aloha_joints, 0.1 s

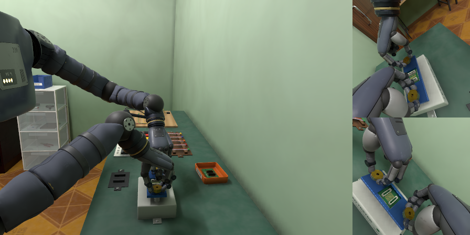R joints 31 23 -49 108 21 -77 32, 509 -48 88, 0 0 -100, 92 39 0, 18, tips 14 30 124, 24 64 125, 5 63 124, -10 41 57, -22 42 51. L joints 50 38 -66 97 76 -58 -28, 500 73 87, 0 1 -100, -25 97 1, 18, tips 16 -31 123, 24 -64 125, 6 -64 124, -10 -41 57, -22 -42 52. Torso joints 755. Base. Camera 519 -660 446, 6 97 -24, 100 -5 4
[0.877, 0.656, -1.150, 1.692, 1.318, -1.009, -0.489, 0.19, 0.016, -0.031, 0.123, 0.024, -0.064, 0.125, 0.006, -0.064, 0.124, -0.010, -0.041, 0.057, -0.022, -0.042, 0.052, 0.540, 0.408, -0.853, 1.888, 0.363, -1.348, 0.557, 0.19, 0.014, 0.030, 0.124, 0.024, 0.064, 0.125, 0.005, 0.063, 0.124, -0.010, 0.041, 0.057, -0.022, 0.042, 0.051, 0.755, 0.000, 0.000, 0.000]

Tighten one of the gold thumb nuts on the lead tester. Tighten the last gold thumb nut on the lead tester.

[0.952, 0.563, -1.165, 1.486, 1.600, -1.211, -1.042, 0.03, 0.018, -0.059, 0.111, 0.021, -0.049, 0.120, 0.006, -0.050, 0.118, -0.010, -0.042, 0.056, -0.021, -0.041, 0.052, 0.494, 0.257, -0.848, 1.871, 0.033, -1.604, 0.913, 0.04, 0.018, 0.052, 0.116, 0.022, 0.053, 0.121, 0.005, 0.054, 0.120, -0.011, 0.042, 0.056, -0.021, 0.042, 0.051, 0.755, 0.000, 0.000, 0.000]
